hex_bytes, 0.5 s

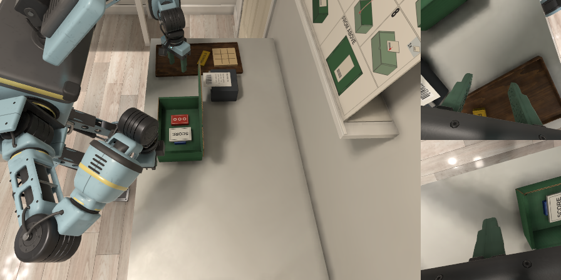R -151 730 323, 0 100 0, -2 0 100, 0. L -109 789 788, 1 100 -1, -76 1 65, 57. Base. Camera 898, 3 87 48, 100 -3 0

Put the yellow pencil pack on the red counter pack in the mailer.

800800800800800800FF02F8A948C88007FC4F37BB800800800
